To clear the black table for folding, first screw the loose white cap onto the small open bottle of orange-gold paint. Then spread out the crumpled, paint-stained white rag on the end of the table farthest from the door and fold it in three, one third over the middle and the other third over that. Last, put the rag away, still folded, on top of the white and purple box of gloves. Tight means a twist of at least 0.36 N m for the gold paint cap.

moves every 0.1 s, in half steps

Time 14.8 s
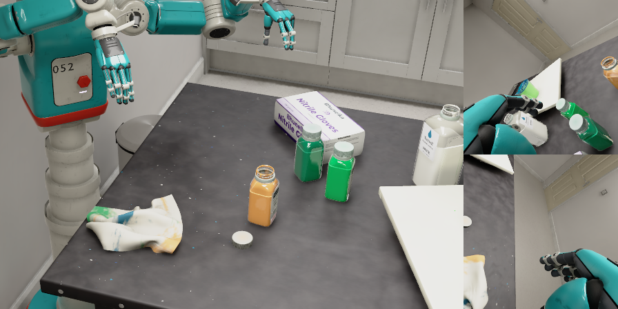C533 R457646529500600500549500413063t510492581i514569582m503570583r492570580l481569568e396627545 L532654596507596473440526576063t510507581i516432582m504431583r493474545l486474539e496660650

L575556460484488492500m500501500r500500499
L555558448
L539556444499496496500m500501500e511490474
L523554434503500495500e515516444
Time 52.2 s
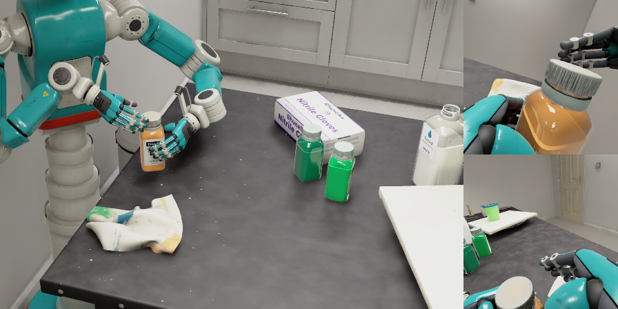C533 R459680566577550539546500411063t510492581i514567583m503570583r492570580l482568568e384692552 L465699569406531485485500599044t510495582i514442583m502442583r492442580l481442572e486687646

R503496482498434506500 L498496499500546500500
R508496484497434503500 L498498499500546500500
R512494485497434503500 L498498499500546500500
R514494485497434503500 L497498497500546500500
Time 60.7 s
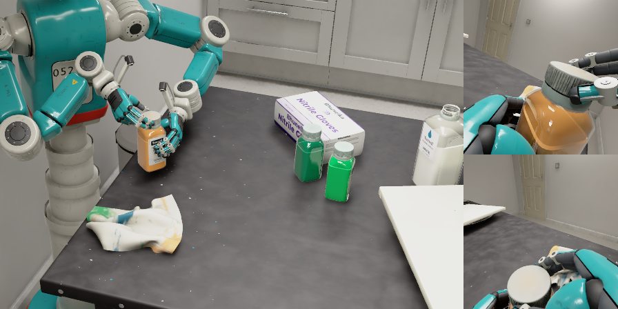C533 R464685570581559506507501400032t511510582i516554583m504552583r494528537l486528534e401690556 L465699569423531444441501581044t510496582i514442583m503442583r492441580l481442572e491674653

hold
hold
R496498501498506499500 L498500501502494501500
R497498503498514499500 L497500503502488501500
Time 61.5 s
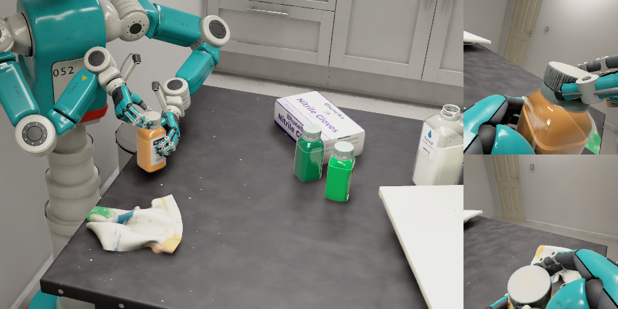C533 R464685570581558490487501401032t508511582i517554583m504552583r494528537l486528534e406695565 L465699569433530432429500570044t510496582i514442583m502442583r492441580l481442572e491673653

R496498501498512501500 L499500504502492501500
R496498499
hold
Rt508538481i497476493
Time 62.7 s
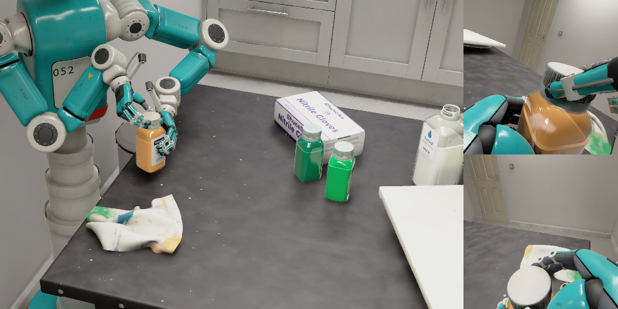C533 R464685570578559479473501404032t507510582i518553583m504552583r494528537l486528534e407699577 L465699569441531425422501562044t509496582i514442583m503442583r492441580l481442572e490675653

Rt511539480
hold
R499498498 L500498500500494500500
R500498494498506499500 L501498496500492500500
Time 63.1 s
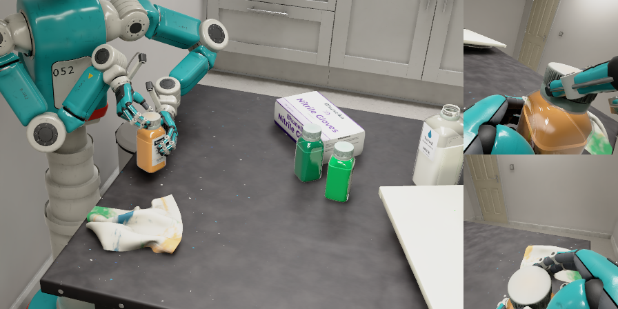C533 R464685570578559478473501404032t508511582i517553583m504552583r494528537l486528534e408699577 L465699569442531425421501561044t509496582i514442583m502442583r492441580l481441572e490676653

R503498490498508499500 L504498493500488500500t508458484i499522496
R505498487498510501500e511490490 L507498489500484500500
R506498485498510499500t512538480i496476492e511488488 L507498489500482500500
R504498486498510499500e509490490 L505498489502482501500
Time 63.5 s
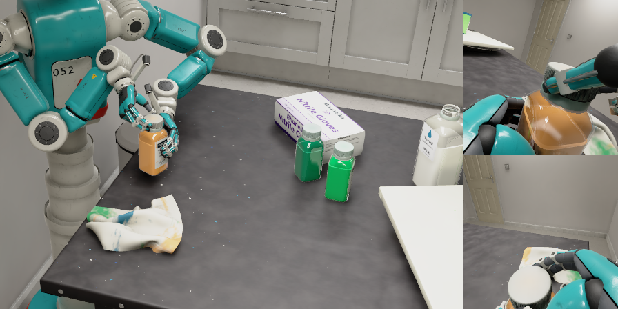C533 R466685567577559475469501405032t508511581i516554583m503552583r494528537l486528534e409698576 L466699566448531420416501554044t510496582i514442583m502442583r492441580l481442572e489679651

R501498488498510499500 L504498491502484501500
R500498492 L503498495500486500500
R499498496
L500500500
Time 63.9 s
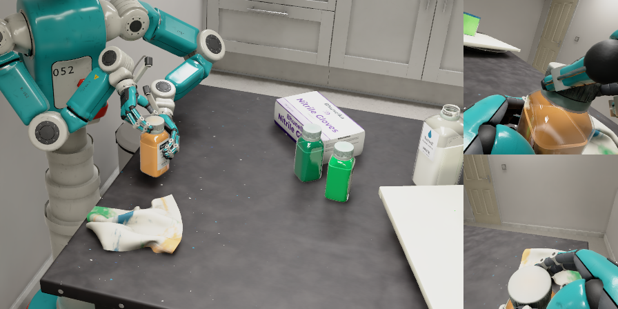C533 R467685566576559474467501406032t509511581i515554583m503552583r494528537l486528534e409697575 L467699565453531417413501550044t510496582i514442583m502442583r492441580l481442572e489681650

R496498499498506499500
hold
hold
Rt510531489i498481496m500486495
Rt504511498i499493499m500495498
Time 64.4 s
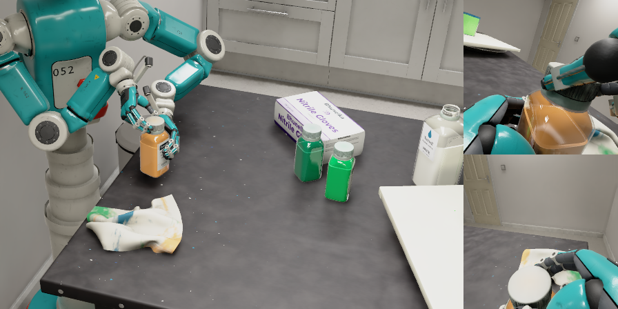C533 R467685566576559473466501406032t509511581i516554583m503552583r494528537l486528534e409697575 L467699565453531417413501550044t510496582i514442583m502442583r492442580l481442572e488681650

Rt500499500i500501500m500501500
Rt500497500i499503500m500503500
Rt499495499i500505500m500507500 Lt502458484m501512497r500507500l501503500
R498500501t500483499i500512500m501514500r500500501l500499502
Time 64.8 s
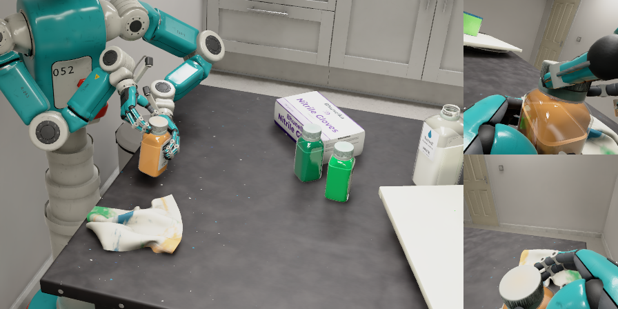C533 R467685566576559472465500406038t509508581i515557583m503555583r494528537l486528534e410697575 L468699565454531417412500548043t516496582i512442583m502442583r491444580l480445573e488682650

Rt500487500i500510500m501510500r500499504 Lt498458484i501524496
Rt501492500i500503499r500499503l500499503
R495494503t501500501m501500500
R489476503500498500500r500499503l501499503e508502519 Lt498458484l502504500
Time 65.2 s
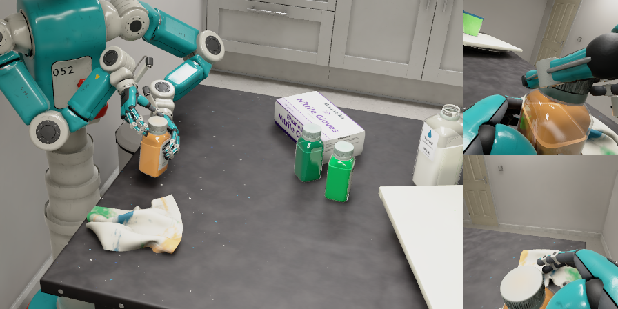C533 R466684566576559471464500407058t510496581i516564583m504564583r494527540l486527537e410697575 L468699565454531417412500548044t513496582i513442583m502442583r491443581l480444572e488682650

R481460503499496502500t500502501e510506534 L502498499
R470464490495484513500e499506518 L527496484
R463476476492472523500t500501500r500500501l500500501e486506490 L554496467500498500500
R462490465490462530500m500500499 L577496452
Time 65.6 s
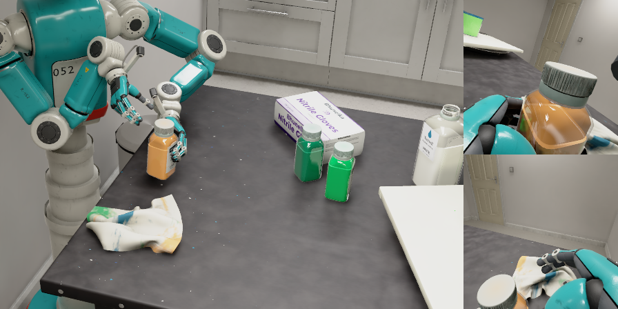C533 R461678564573565478475495403056t510498582i516564583m504564583r494526543l486526539e410698578 L473699561455531416412500548044t511496582i513442583m502442583r491443581l481444572e490681648

R463500461489458532500 L588494447500496500500
R463506459489456534500 L595492446e527480453
R463508461489456534500e464496449 L595492446500496500500t499458484i501523496m502513497r502507499l502506501e527476445
R464512462487458534500e454488438 L594494448e521478442
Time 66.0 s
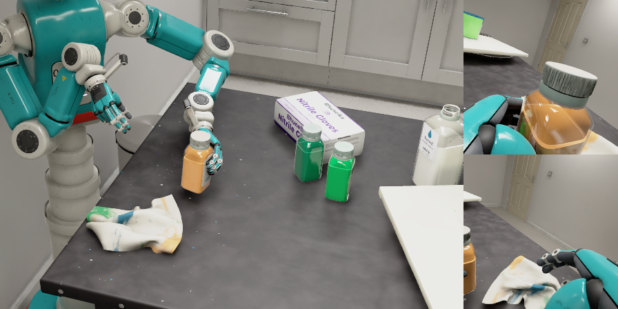C533 R454680556559580494509485401056t510498582i516564583m504564582r494527543l486526539e403698568 L493698549456531415411500546044t511496582i513442583m502442583r491443581l481444572e495677639

R464518462489458534500e441482433 L591496451501496498500e514484439
R464528462489456534500e430478434 L588500457501496498500e508490438
R466536462489456534500e429480448 L584504462501494498500e500500438
R468544465491456535500e432484466 L578506469e492512436
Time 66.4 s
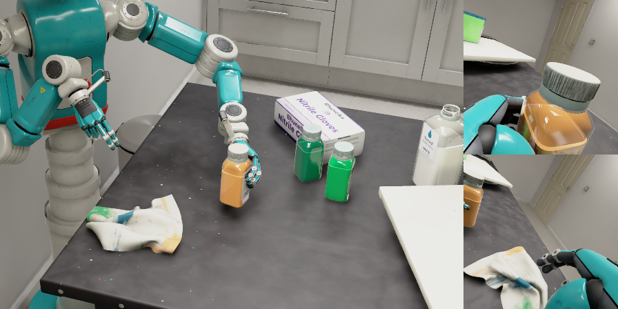C533 R446686547538592501543484411056t510498582i516564583m504564582r494527543l486526539e388694556 L512699539459531414410500544044t509496582i514442583m504442583r492442580l481442572e496675627

R468550465491456535500 L569508474500496500500
R468554465489458534500 L545520485500496500500
R470556465489458534500 L520526495500496500500
R473550468490462530500 L504518501
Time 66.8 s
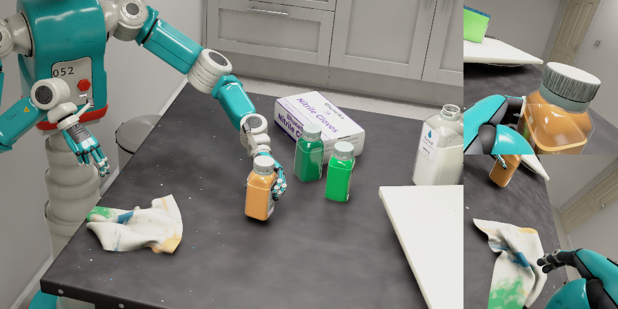C533 R439697540513599503571493430056t510498582i516564583m504564582r494527543l486526539e376692552 L523703535460531413409500542044t509496582i514442583m504442583r492442580l481442572e493680617

R476542473492468525500 L499504504t503458484i499522496m500513497l501507501
R485524486496480515500 L497498503
R493508496
hold
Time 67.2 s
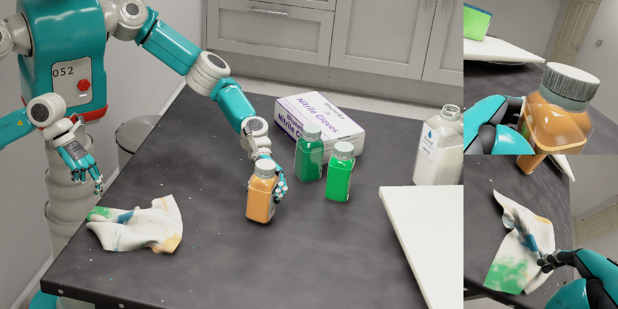C533 R436703536500600500582500442056t510498582i516564583m504564582r494527543l486526539e373690551 L523704535461531413409500541044t509496582i513442583m503442583r492442580l481442572e492681616

hold
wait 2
R499498502 L495496503
hold
R500498500 L495496503
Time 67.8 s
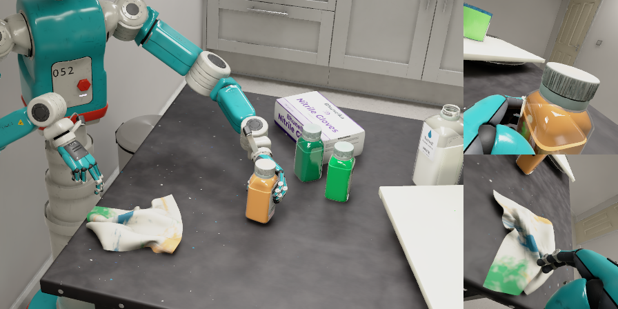C533 R436703536500600500582500442056t510498582i516564583m504564582r494527543l486526539e373690551 L523704535461531413409500541044t509496582i513442583m503442583r492442580l481442572e492681617

hold
R498500501
hold
L496500501t504458484m500513497r500507500l501507501
L496510501
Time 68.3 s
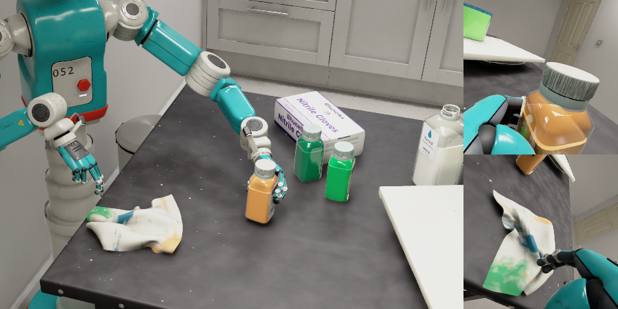C533 R437703536500600500582500442056t510498582i516564583m504564582r494527543l486526539e373690551 L523704535461531413409500541044t510496582i513442583m503442583r492442580l481443572e492681616

L495512503t501477496i500512499m500507499r500504500l501503501
L497506503t499500500i501500500m501500500r501500500l500499500
Lt498502500i500498500m501498500r501497500l500497500
Lt498504499i500496500m500496500r500495500l500497500
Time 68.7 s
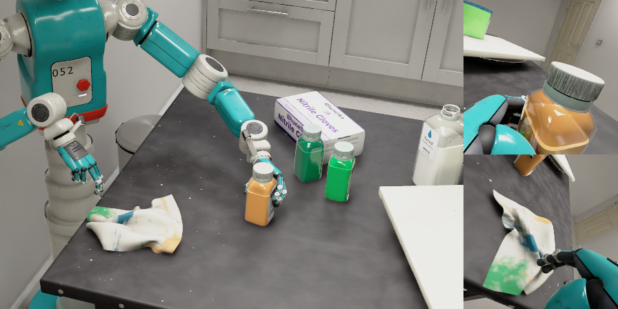C533 R436703536500600500581500442056t510498582i516564583m504564582r494527543l486526539e373690551 L523706535461531413409500541049t510499582i514440583m503440583r493440580l481441572e491682615

Lt499511498i499491500m500489500r500489500l500494498
Lt500513498i500492500r500492500l500492496
Lt500507500m500494500r500495500l500494497
Lt500500501m499500500l500496498
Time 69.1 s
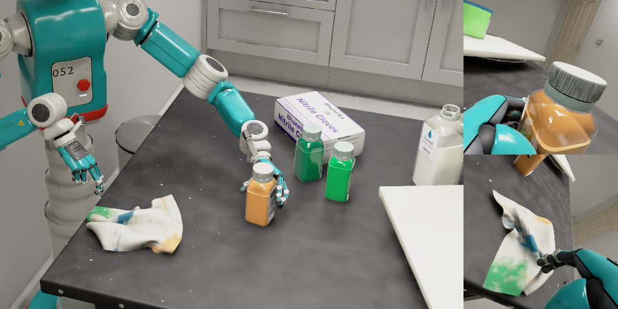C533 R437703536500600500582500442056t510498582i516564583m504564582r494527543l486526539e373690551 L523706535461531413409500541063t510510580i514432583m503431583r492432581l482435569e491682615

Lt500496501e494506492
Lt500497501
Le486514490
L496496501t500498501e483518487
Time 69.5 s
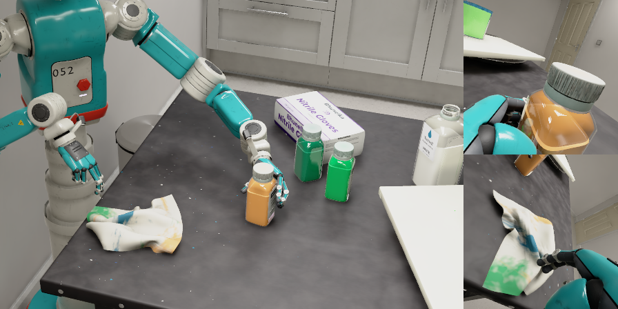C533 R437703536500600500582500442056t510498582i516564583m504564582r494527543l486526539e373690551 L523706535461531413409500541063t510507582i514432583m502432583r492431581l481433568e490684615

Le483518487
Le483516485
Le482514483
L497496505e481514485
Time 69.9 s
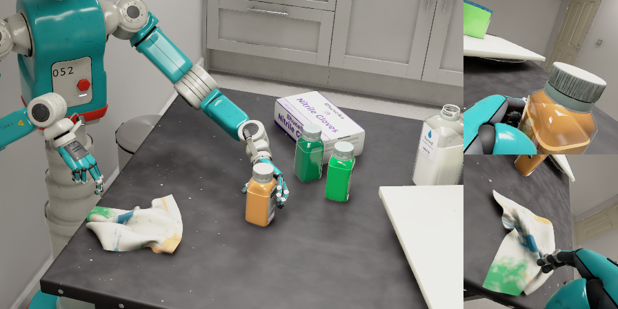C533 R437703536500600500582500442056t510498582i516564583m504564582r494527543l486526539e373690551 L523706535461531413409500541063t510506582i514432583m502432583r492431581l481433568e486688613

L503490521e491512502
L512484540e504506526
L519478555e513500538
L517476560501502498500
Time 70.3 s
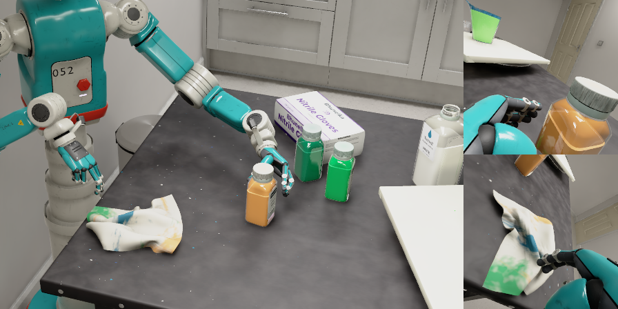C533 R437703536500600500582500442056t510498582i516564583m504564582r494527543l486526539e373690551 L527703543461531413409500541063t510506582i514432583m502432583r492431581l481433568e486689618

L492474562509508490500
L460472560520514480500
L432474548528520472500
L419480535532526465500
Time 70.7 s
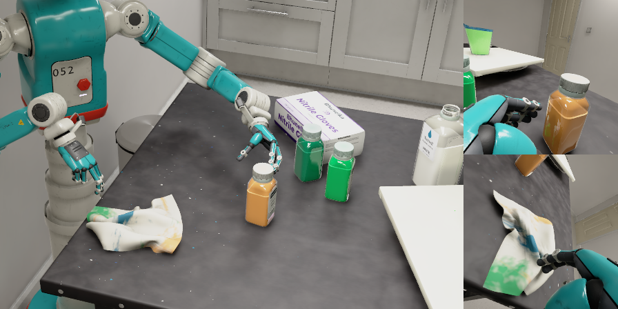C533 R437703536500600500582500442056t510498582i516564583m504564582r494527543l486526539e373690551 L518699555458550424415507552063t510506582i514432583m502432583r492431581l481433568e490686635

L416492513535530462500
L419502493537530460500
L423508480537530460500
L424510476537530460500
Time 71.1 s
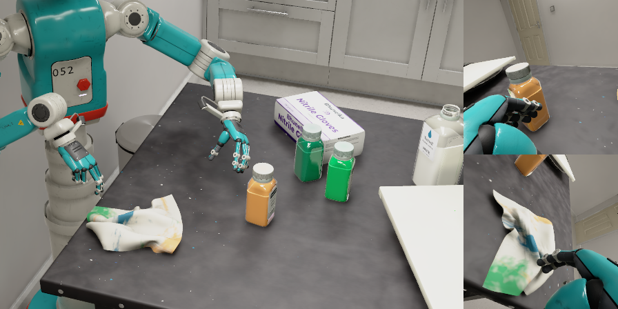C533 R437703536500600500581500442056t510498582i516564583m504564582r494527543l486526539e373690551 L502700554463579450431513572063t510506582i514432583m502432583r492431581l481433568e492683638

L424512474538530458500
L422514474538530458500
L423514472538532458500
L422514474539530461500
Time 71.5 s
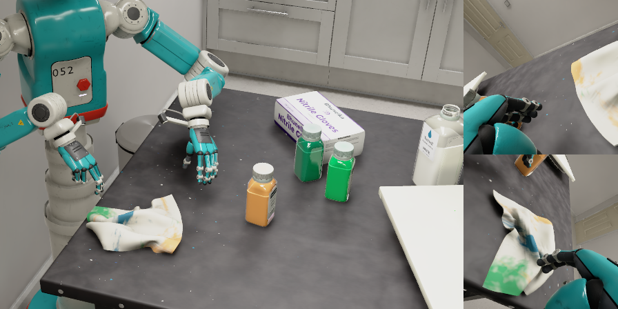C533 R437703536500600500581500442056t510498582i516564583m504564582r494527543l486526539e373690551 L486704549483597481453509588063t510506582i514432583m502432583r492431581l481433568e491684625

L430514476536526464500
L441512480529524468500
L463506490518516480500
L484502498
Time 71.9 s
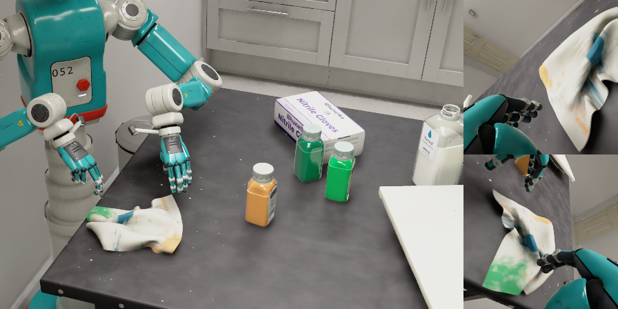C533 R436703536500600500582500442056t510498582i516564583m504564582r494527543l486526539e373690551 L477706545501600500467500594063t510506582i514432583m502432583r492431581l481433568e488685612

hold
hold
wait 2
L499500502
L501502502
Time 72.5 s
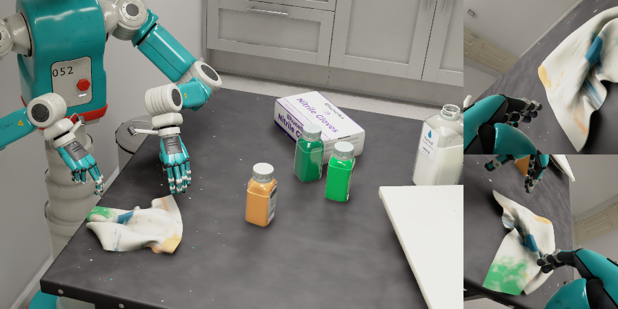C533 R436703536500600500581500442056t510498582i516564583m504564582r494527543l486526539e373690551 L477707545500600500467500594063t510506582i514432583m502432583r492431581l481433568e488685612

hold
hold
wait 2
Lt500501500i499500500m500509499r499504500l500501500
Li498499500m500526492r499520497l501512504
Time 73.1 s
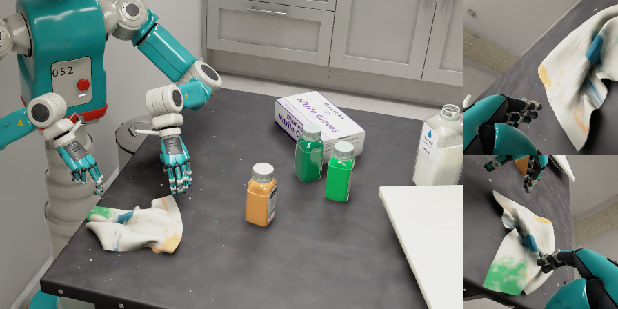C533 R436703536500600500582500442056t510498582i516564583m504564582r494527543l486526539e373690551 L477707545500600500467500594062t510506582i513432582m502437582r492434581l482434569e488685612

Lt500502499i497499499m501536476r501539482l504531499
Li497499499m502528471r502536469l505539482
Lm501514477r502521467l503528469
Lr501506479l502511473
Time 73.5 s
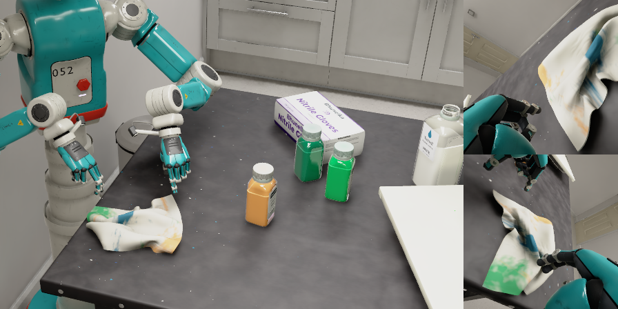C533 R436703536500600500582500442056t510498582i516564583m504564582r494527543l486526539e373690551 L477707545500600500467500594046t510508581i510433583m504470553r493473549l486475549e488685612

Lm500501495l500500485
Lm500501496r500500497l500500496
hold
Ll500500499
hold
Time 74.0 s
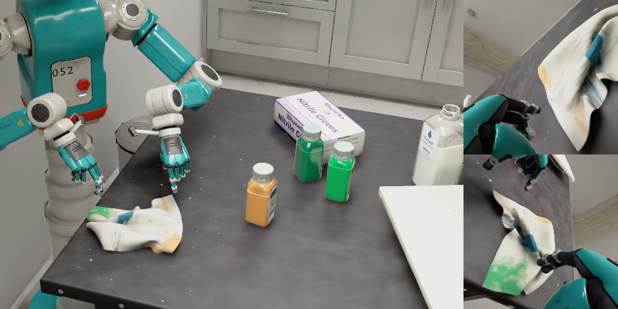C533 R436703536500600500582500442056t510498582i516564583m504564582r494527543l486526539e373690551 L477707545500600500467500594046t510508581i510433583m504472549r493473544l485474540e488685612

hold
Rm500498500
Rt500498500i498502500m499486497
Rt500496500i496504500m499470484
Rt500495499i495505499m500469473
Rm500480471
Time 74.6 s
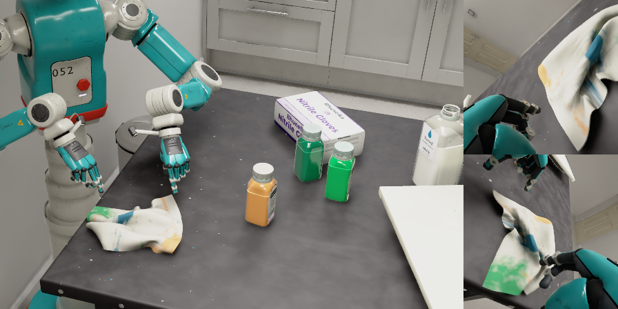C533 R436703536500600500582500442048t510494582i512568582m503536568r494527543l486526539e373690551 L477707545500600500467500594046t510508581i510433583m504472549r493473544l485474540e488685612

Rm500493484
Rm500498492
Rm500499497
hold
hold
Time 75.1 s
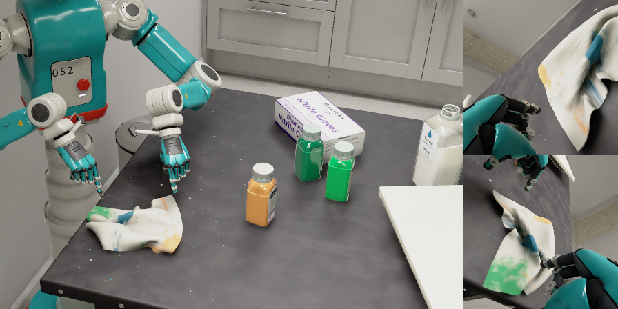C533 R436703536500600500582500442045t510492581i510568582m504528549r494527543l486526539e373690551 L477707545500600500467500594046t510508581i510433583m504472549r493473544l485474540e488685612

hold
hold
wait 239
R500504500503516490500t500502501i500498501 L498502499502500492500t500496501i500501500
R502508501507532479500t500506501i500495501 L497504495506500485500t500493501i500504500l501500499
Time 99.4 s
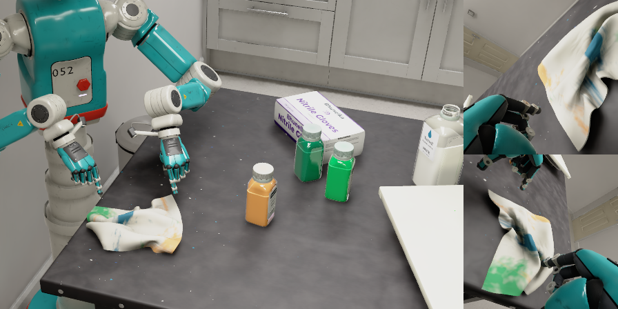C533 R437704536505600502577497436045t510493582i510568582m504528549r494527543l486526539e373691552 L477708545504600501467500594043t510506581i510435583m504472549r493473544l485474540e487685612

R502510501511540474500t500508502m500500499 L495506495507502481500t500491502i500504501
R502510499513542474500t500505500i500498500 L493506494507502481500t500493500i500500499
R502512499513542474500t500504500i500497500 L493506496506502483500t500496500i500499499
R502512501511540474500t500504501i500495501 L495506497506502483500t500497500i500504499
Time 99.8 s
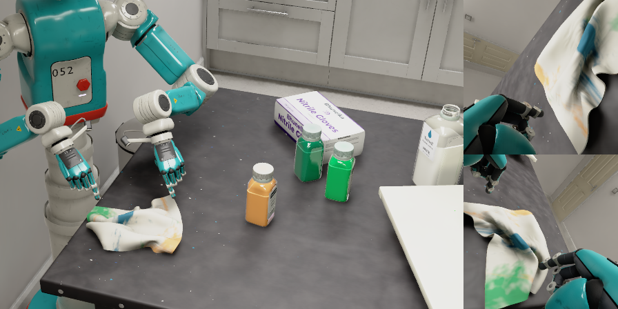C533 R438706535525597506553492416035t510500582i510562583m504528548r494527543l486526539e372696558 L476709544517598506468500595033t510498582i510439584m504472549r493473543l486474539e486685608

R502512501511540474500t500503500i500496500m500500501 L497506497505502481500t500496500i500505499
R502512501510540476500 L495506497505502483500t500495500i500498499
R504512501510540476500t500506499 L495508497504500485500t500497500i500496499
R504512501510538478500t500507499i500493499 L497508497506500485500t500496500i500508499
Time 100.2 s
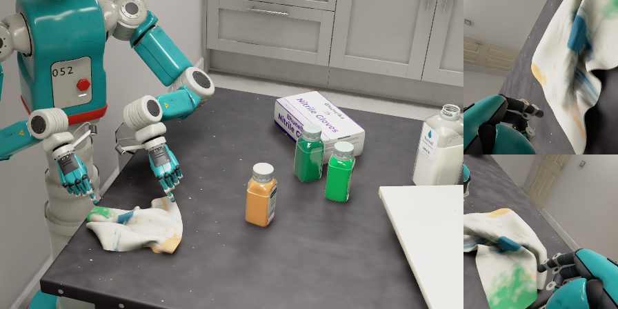C533 R439709535543590503525492404028t510505583i510559583m504528549r494527543l486526539e372701565 L476711543529595509469500595028t510494582i510440583m504472549r493473543l486474539e484685605

R502512501509534480500t500499500i500498500m500500499 L497506497505500487500t500496500i500510500
R501512502509532480500t500503500i500493500m500500498r500500499l500500499 L497508497503502488500t500496500i500510500
R501514502507530481500t500504500i500495500m500501500r500500501l500499500 L497512497503502488500t500496500i500504500
R501516502506528483500t500502500i500496500m500500501 L496518499503502488500t500499500
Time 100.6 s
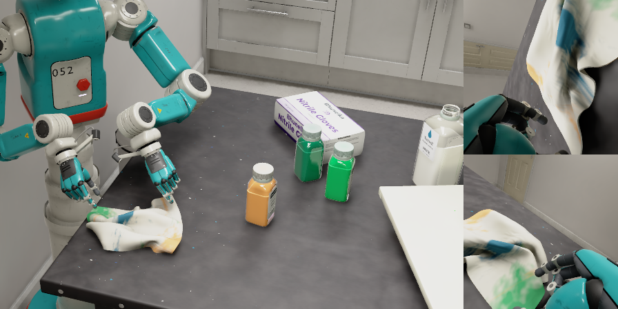C533 R440712535556583497501496400021t510509582i510551583m504529548r494526543l486526539e375705573 L476713542537592512470500595018t510490582i510451583m504472549r493473543l486474539e482686603

R502522501506524485500t500503500i500497500m500500501r500500501l500500501 L498522499503500490500t500494499i500507498r500500499
R502526501505520487500i500497500 L498524501t500498500i500501500r501500500
R501530502504512493500t500507499i500493499m500500498r500500498l500501499 L499524502501500498500t500495499i500505499r500500499
R499530502t500505500i500494500m501500500r500500499l501500500 L499522502t500496500i500503500r500500501
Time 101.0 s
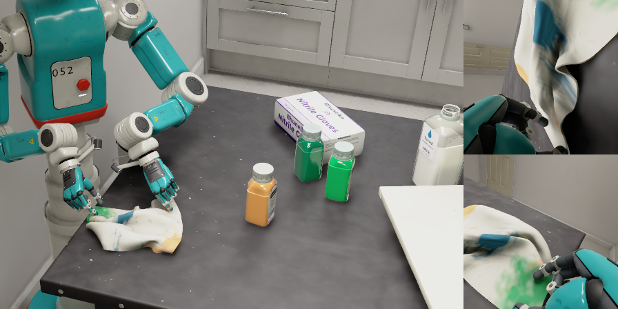C533 R441717534561579493489500401014t510513582i511547583m504529548r494527543l486526539e376707579 L476718542541590513470500595013t510486582i510454582m504472549r494473543l486474539e480687603

R499520502t500505500 L498512501i500504500
Rt500504500i500496500m500500501r500500501 L498504501t500497501i500503501
R499502502500500500500t499505500i500495500 Lt501497500i500504500
Rt499505500i500494500 Lt501496500i500505500
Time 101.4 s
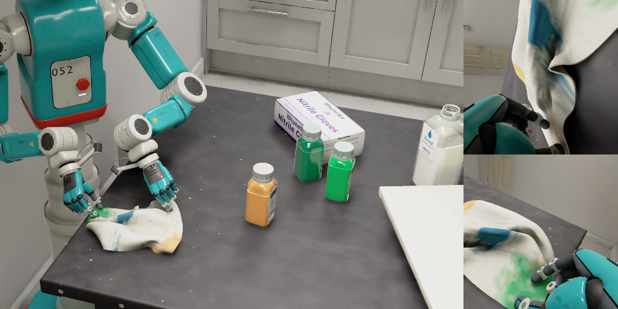C533 R441719535561579493489500401008t512518582i511543583m504528549r494526544l487526540e375707579 L476719542541590512470501595009t509483582i510456583m504472549r493473544l486474539e480688603

Rt499505500i500495500 Lt501495500i501506500
Rt498505500i500493500 Li501506500
Rt498506499i500492499l499500500 Lt501496500i501507500
Rt499506500i501491499 Lt500495500i501509499
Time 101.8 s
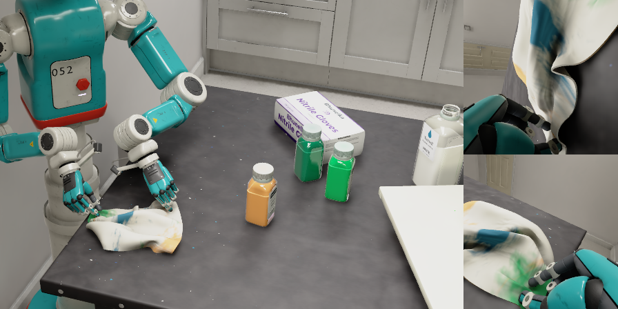C533 R441719534561579493489500401000t511523582i511537584m504528549r494526544l486526540e375707579 L476719541541590512470501595003t510478582i510458584m504472549r493473544l486474539e480688603

Rt499506500i501491498 Lt500495500i501510498
Rt499505500i501494498 Lt501495500i502511497
Rt498505499 Lt501495500i502510497
Rt498509497i501489496m500500499r500500499l501500499 Lt500494500
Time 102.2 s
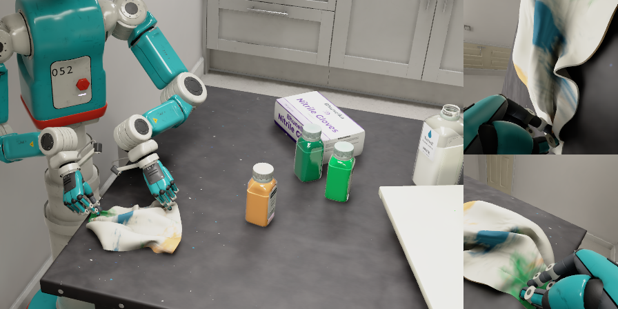C533 R441719535561579493489500401000t512526583i511536583m504529549r494526544l486526540e375707579 L476719541541590512470501595000t509474583i510463584m504472549r493473544l486474539e480688603

Rt498508497m500500498r500500498l501500498 Lt500494499i501507498
Lt501494499
Rm500500498r500500498l500500498 Lt501494498
Rm500500498r500500498 Li501504499
Rm500500498 Lt502489497i502509497m500500499r500500499l500500499
Rl500501499 Lm500500498r500500498
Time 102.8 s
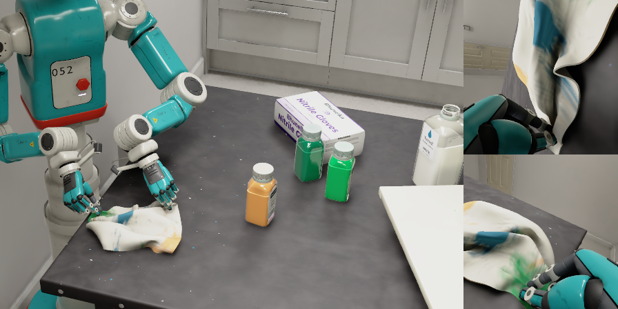C533 R441719534561579493489500401000t512525583i511535583m504529546r494526541l486526537e375707579 L476719541541590512470501595000t509471583i510463584m504472548r493473544l486474539e480688603

Ll500500498
Rm500500499r499501499 Lm500500498r500500498
Li501510497r500500498
Lt502492497m500500498l500499499
R499498502 L499502504502502501500
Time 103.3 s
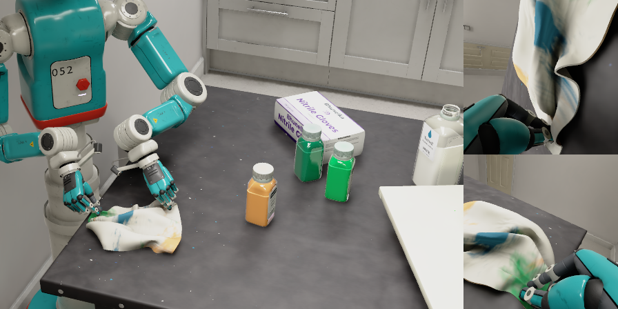C533 R441719534561579493489500401000t512525583i511535583m504529544r493527540l486527536e375707579 L476719541541590512470501595000t509469582i511464583m504471546r494474541l486474537e480688603

R500480500e504498485 L501482496502508501500t502491497r500499499
R501458496e510496476 L502460486502516501500i502510497m501500499l500500499
R502442494500502500500t499508497i502491497e519494474 L503444480500522500500t502491497i501508497
R501438496 L501438480500524500500i502508497
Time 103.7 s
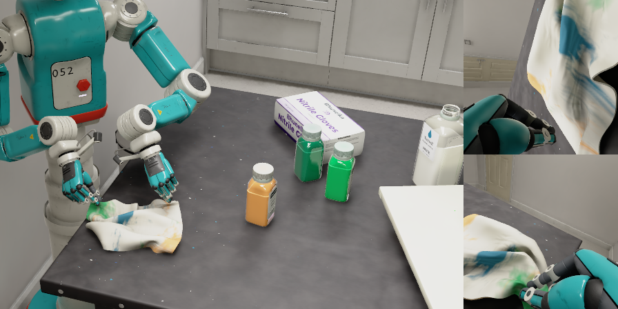C533 R441710533561579493488500401000t512525583i512534583m504529544r493527540l486527536e377706576 L476710538542590508482500598000t508470582i511466583m504470545r494473540l486474536e482685601

R501442496 L503442482500524500500t503490497i501508497m500501499
R501450496 L502450484500520500500
R501468498 L501468490500512500500t502500500i499500500m500501501r500500501l500500501
Li499501500m500501502r500501502l500500502
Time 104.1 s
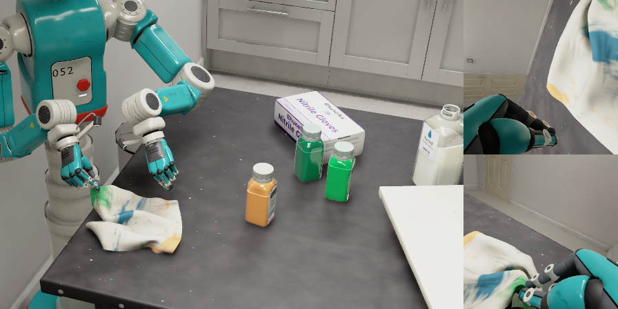C533 R442702532561579493488500401000t512524583i513534583m504529544r493527540l486527536e382705572 L477702534543590503494500600000t508472583i511466583m504471545r494473540l486474536e484680599

Rm500500501 Li500501500m500501503r500501503l500500503
hold
Lt502497499m500500502
Li501503499r500500501
Li500503499
Lt502492497i501508497m500500499r500500499l501500499
L498504506499498504500t502494498i501506498
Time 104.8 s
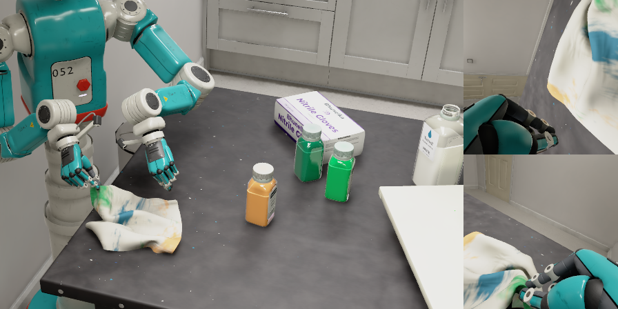C533 R442702532561579493488500401000t512524583i513534583m504529545r493527540l486527536e382705572 L477702535543590503494500600000t509472583i511466583m504471549r494474543l486474539e484680599

L498516514498494508500t501503500i500497500r500500499l500501500
L499524520497490510500t501514500i499487500m500500501r500500501l500500501
L501526521497488512500t501517500i498483500l500500501
L501526521499488512500i499486500l500500501
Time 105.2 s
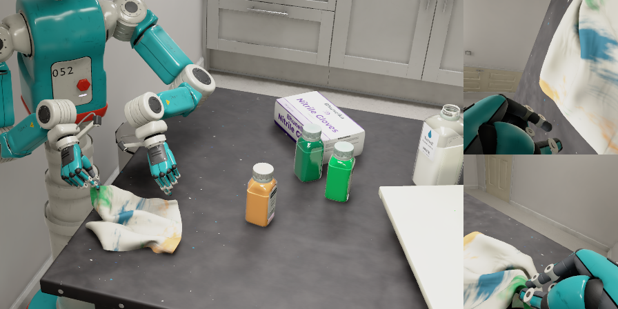C533 R442702532561579493488500401000t512524583i513534583m504529545r493527540l486527536e382705572 L477707538536593504487501599007t510481583i510457583m504472548r494474543l486474539e484683602

L499526520499488512500
L499526520497488510500
L501528521497488510500
L500528516500492508500
